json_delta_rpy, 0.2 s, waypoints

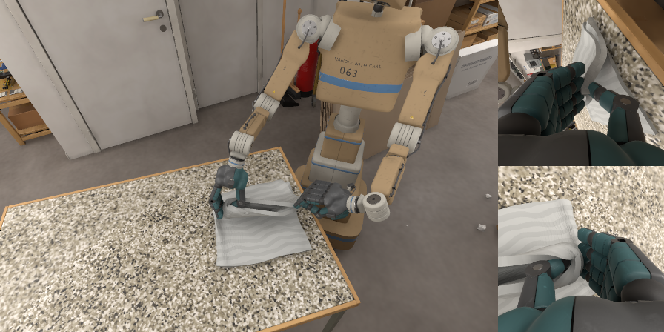R 713 -375 126, 55 -12 -83, 19 -95 26, 0, tips 0 -20 179, 43 4 183, 14 4 183, -14 4 183, -43 4 183. L 573 -91 129, -17 -87 -47, 20 43 -88, 1, tips 0 24 179, 43 -3 183, 14 -3 183, -14 -3 183, -43 -3 183. Camera 1260 -39 1049, -63 -25 -74, -35 94 -3

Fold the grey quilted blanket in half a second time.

{"right": {"position": {"x": 1.3, "y": 0.2, "z": 0.7}, "rotation": {"roll": 0.0, "pitch": 0.0, "yaw": 0.1}, "thumb": {"thumb_x": 0.0, "thumb_y": 4.6, "thumb_z": -1.6}, "index": {"index_x": 0.0, "index_y": -0.8, "index_z": -1.0}, "middle": {"middle_x": 0.0, "middle_y": -0.9, "middle_z": -1.0}, "ring": {"ring_x": 0.0, "ring_y": -0.8, "ring_z": -1.0}, "little": {"little_x": 0.0, "little_y": -0.8, "little_z": -1.0}}, "left": {"position": {"x": -0.3, "y": 0.1, "z": 0.3}, "rotation": {"roll": 0.0, "pitch": 0.1, "yaw": -0.1}, "grip": 0.00, "thumb": {"thumb_x": 0.0, "thumb_y": -3.4, "thumb_z": -1.0}, "index": {"index_x": 0.0, "index_y": 2.4, "index_z": -1.0}, "middle": {"middle_x": 0.0, "middle_y": 2.4, "middle_z": -1.0}, "ring": {"ring_x": 0.0, "ring_y": 2.4, "ring_z": -1.0}, "little": {"little_x": 0.0, "little_y": 2.4, "little_z": -1.0}}}
